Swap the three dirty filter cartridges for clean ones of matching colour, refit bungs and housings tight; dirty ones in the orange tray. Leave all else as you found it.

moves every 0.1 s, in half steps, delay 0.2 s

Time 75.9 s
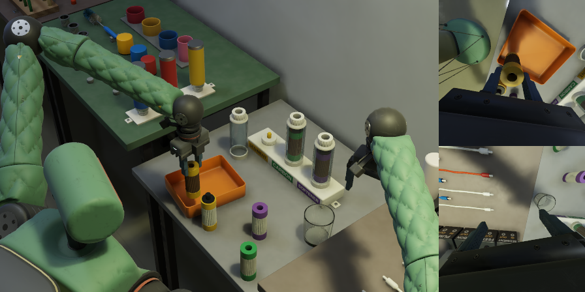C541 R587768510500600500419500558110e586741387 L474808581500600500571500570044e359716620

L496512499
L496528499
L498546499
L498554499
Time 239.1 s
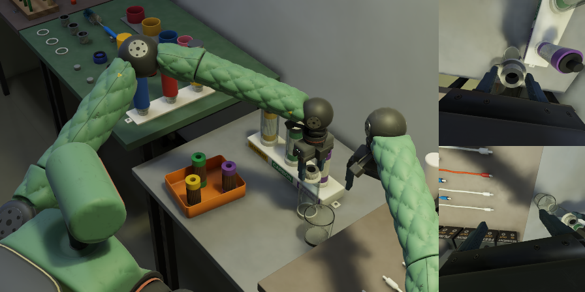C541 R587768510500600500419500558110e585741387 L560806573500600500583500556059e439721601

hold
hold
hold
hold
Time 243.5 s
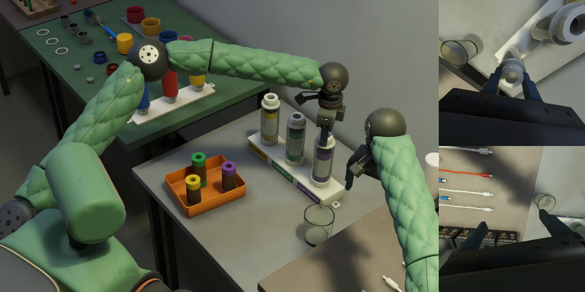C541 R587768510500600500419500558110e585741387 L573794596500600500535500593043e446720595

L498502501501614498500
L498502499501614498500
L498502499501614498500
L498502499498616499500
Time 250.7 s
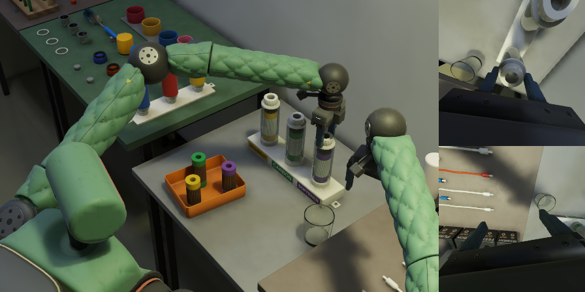C541 R587768510500600500419500558110e585741387 L573794596500600500562500579054e445725599

hold
hold
hold
hold
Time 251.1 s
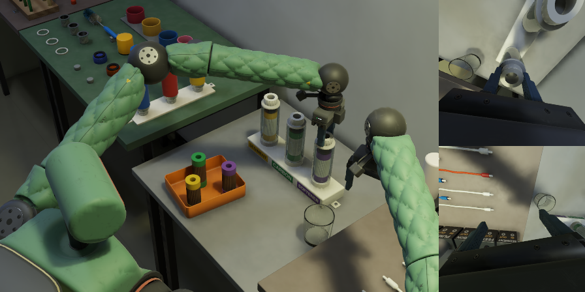C541 R587768510500600500419500558110e585741387 L573794596500600500559500581043e446725599

L498498499500544500500
L498498499500588500500
L498498499500606500500
L498498499500610500500e515542513
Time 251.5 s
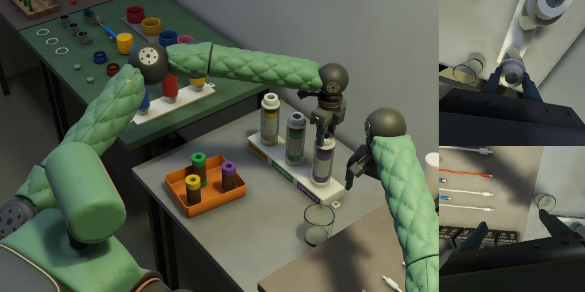C541 R587768510500600500419500558110e586741387 L573794596500600500574500567043e446726599

L498498499498610499500
L498498499498610499500
L496498499498610499500
L496498499498610499500
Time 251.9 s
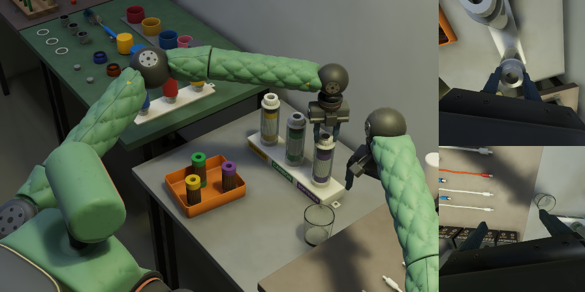C541 R587768510500600500419500558110e586740387 L573794596500600501600500495043e445732603

L496498499500610500500
L496498499499608502500e520536501
L496498499499608502500
L496498499499608502500
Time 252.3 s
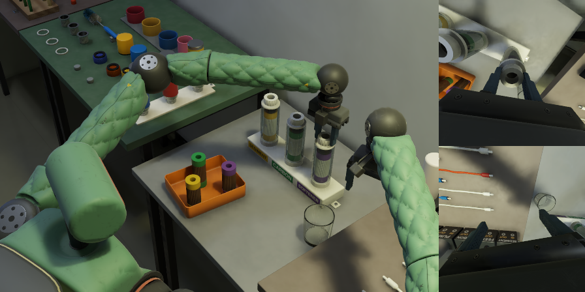C541 R587768510500600500419500558110e586741387 L573795596500600500566500425043e445738607

L496498499499608502500
L496498501499608502500
L496498501499608502500
L496498499500606500500e519530497
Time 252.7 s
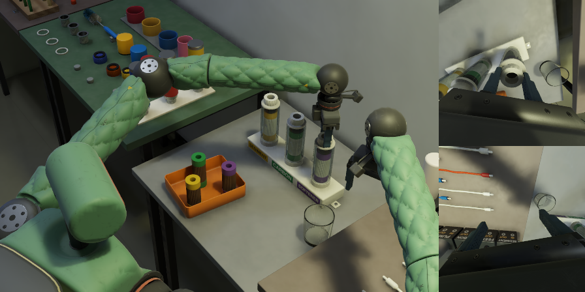C541 R587768510500600500419500558110e585741387 L573795596500600500492500400043e445743609

L496498499500606500500
L498498499500608500500
L498498501500608500500
L496498501500610500500
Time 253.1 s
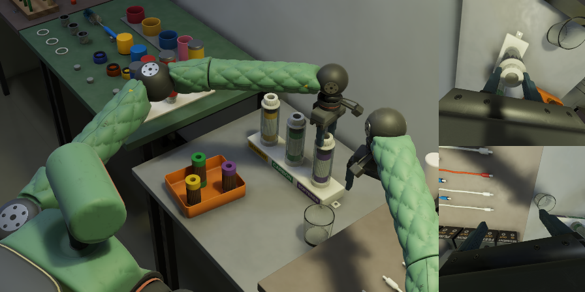C541 R587768510500600500419500558110e585741387 L573795596500600500431500428043e446748610

L498498501500608500500
L498498501500610500500e519520493
L498498501500608500500
L498498501500610500500
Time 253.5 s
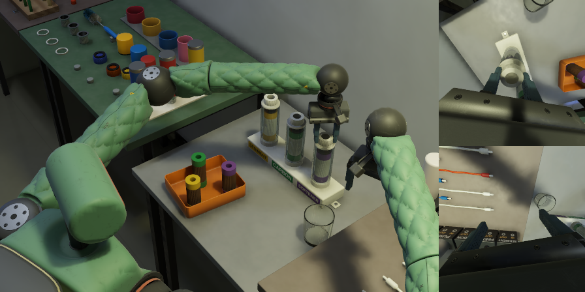C541 R587768510500600500419500558110e585741387 L573795596500600500400500508043e447752611

L498498501500610500500
L498498501500606500500
L498498501500608500500
L498498499500600500500
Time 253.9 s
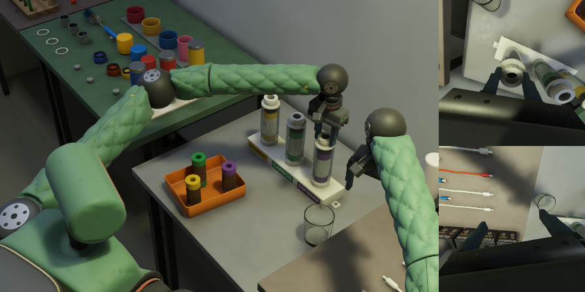C541 R587768510500600500419500558110e585741387 L573795596500600500436500577043e447755612

L498498499500562500500
L498496499500524500500
hold
hold
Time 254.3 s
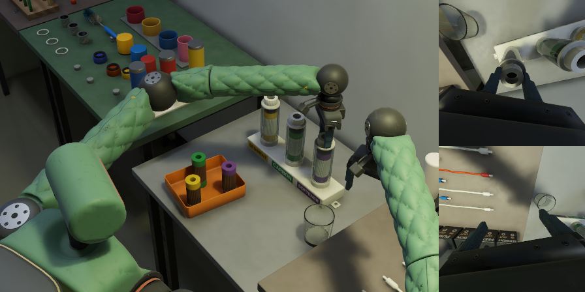C541 R587768510500600500419500558110e585741387 L573795596500600500489500599043e448758612

L498496499500500500511
hold
hold
hold
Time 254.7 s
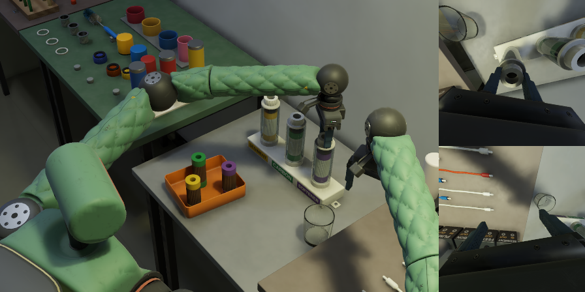C541 R587768510500600500419500558110e585741387 L573795596500600500489500599043e448758612

L496498499500492500500
L496496499501456498500
L496496499501418498500e511492491
L496496499500398500500
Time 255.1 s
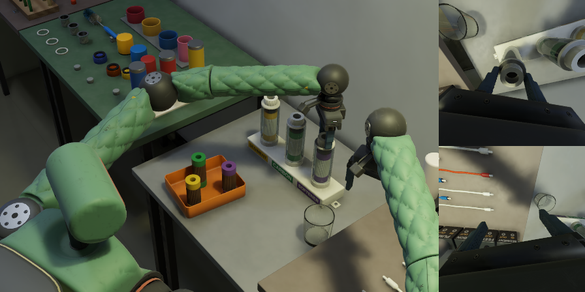C541 R587768510500600500419500558110e585741387 L573795596500600500484500599054e448758612

L496496499500394500500
L498498499500394500500
L498496499500396500500
L496496499500394500500
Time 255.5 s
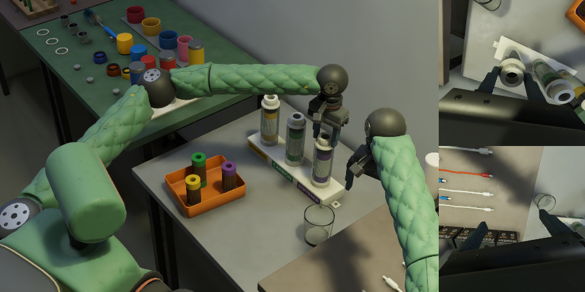C541 R587768510500600500419500558110e585741387 L573795596500600500422500563054e447755612

L496496499500396500500
L496498499500396500500
L496496499501396498500e514488487
L496496499501394498500
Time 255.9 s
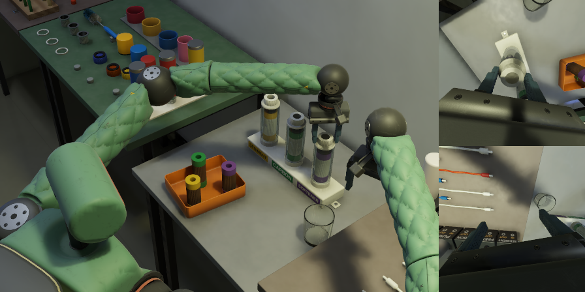C541 R587768510500600500419500558110e585741387 L573795596500600500400500491054e447752611

L496494501501394498500
L496498499500396500500
L498496499500394500500
L498496499500396500500
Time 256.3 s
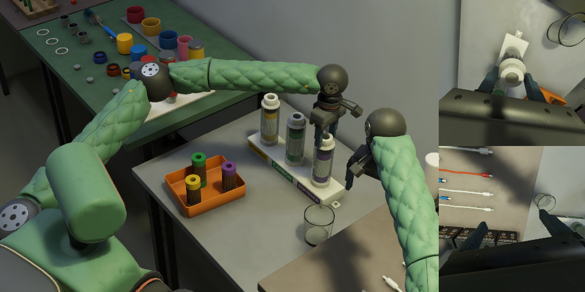C541 R587768510500600500419500558110e585741387 L573795596500600500435500424054e446748610

L496496499500402500500e513488485
L496498499500432500500
L496496499501466498476
L496496499501488498500
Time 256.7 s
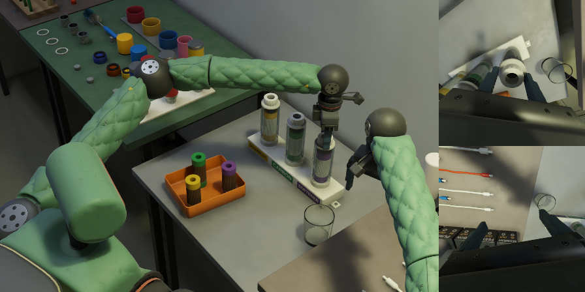C541 R587768510500600500419500558110e585741387 L573795596499600500501500400054e446744609

L496496501500496500500
L498496499500498500500
hold
hold
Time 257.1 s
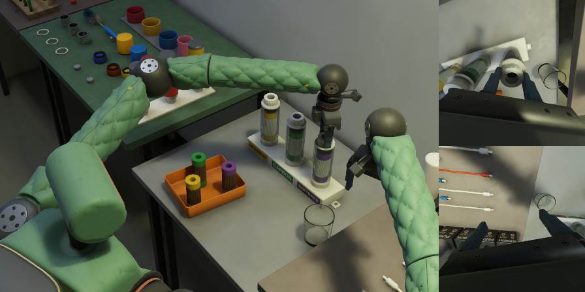C541 R587768510500600500419500558110e585741387 L573795596500600500511500401043e446743608

hold
hold
L496496499500546500500
L496496499500592500500
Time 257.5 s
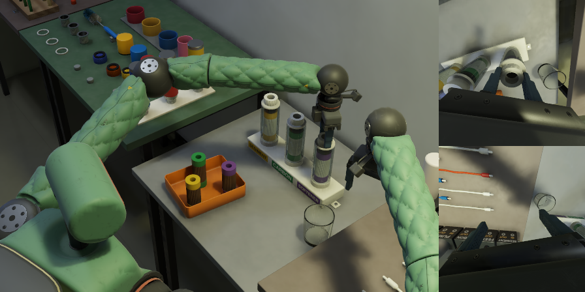C541 R587768510500600500419500558110e585741387 L573795596500600500511500401043e446743608

L498496501500612500500
L498496499500612500500
L496496499500610500500
L498496499500612500500
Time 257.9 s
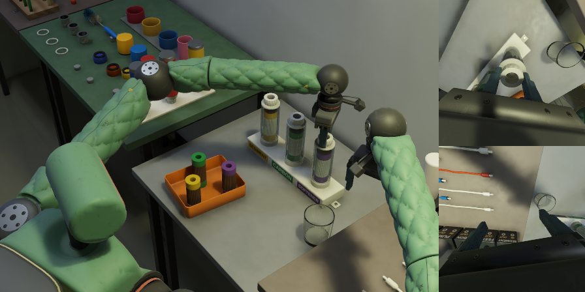C541 R587768510500600500419500558110e585741387 L573795596500600500450500413043e446747610

L498496499500612500500e518524495
L498496499500610500500
L498496499500610500500
L498496501500610500500
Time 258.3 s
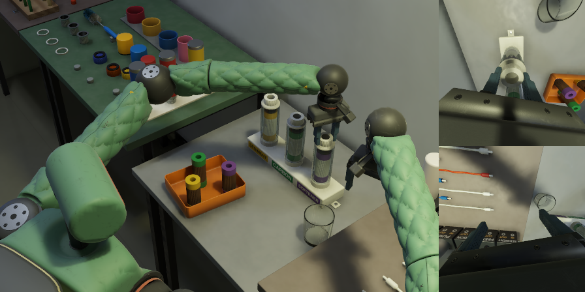C541 R587768510500600500419500558110e585741387 L573795596500600500403500477043e446751611

L498496501500596500500
L498496499500578500500
L498496499500556500500
L498496499500542500500
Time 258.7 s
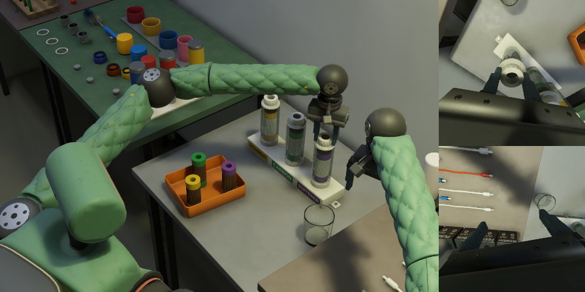C541 R587768510500600500419500558110e585741387 L573795596500600500412500548043e447754612

L496496499500528500500
hold
hold
hold
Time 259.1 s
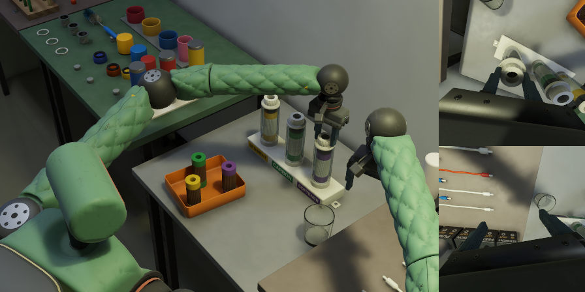C541 R587768510500600500419500558110e586741387 L573795596500600500425500566044e447756612

L496496499500506500517
hold
hold
hold
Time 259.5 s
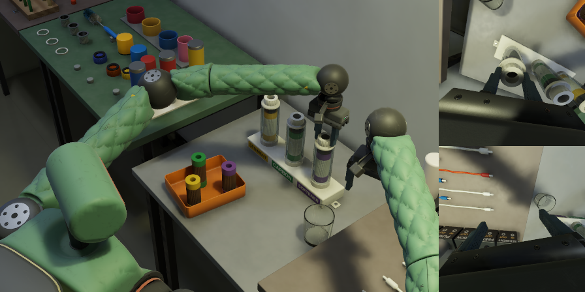C541 R587768510500600500419500558110e585741387 L573795596500600500425500567049e447756612

L496490499
L496476499
L491458495500500500510
L482446491
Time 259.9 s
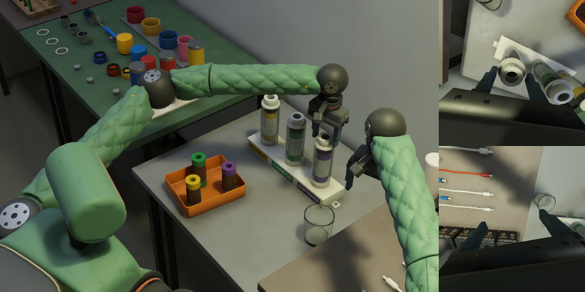C541 R587768510500600500419500558110e585741387 L573794596500600500427500568060e447756612

L463440484
L440444475e470470510
L424448468e453474520
L415452464
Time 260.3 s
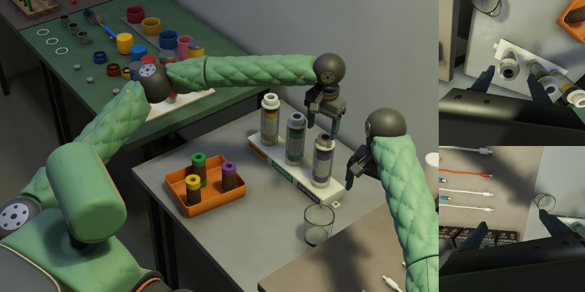C541 R587768510500600500419500558110e585741387 L568784594500600500427500568070e445751612

L419460463500500500500
L424464467
L437472472
L454480479
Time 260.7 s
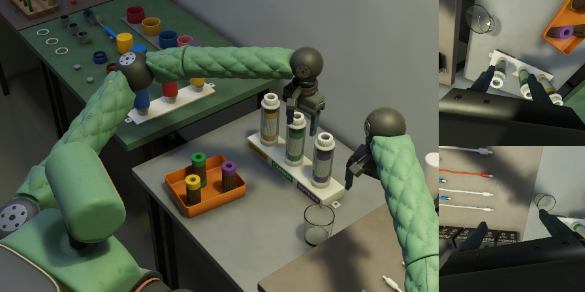C541 R587768510500600500419500558110e585741387 L551775587501600501427500568070e432744618

L474488489
L487494494
hold
hold
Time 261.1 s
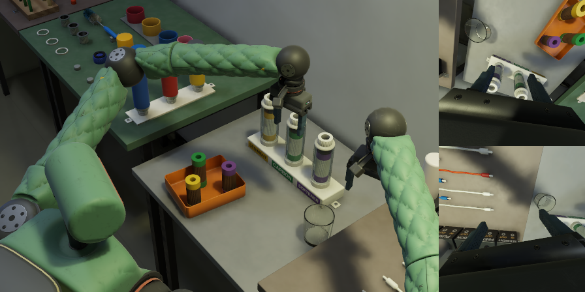C541 R587768510500600500419500558110e586741387 L543772583500600500427500568070e425742621

L496496499
hold
hold
L496496499
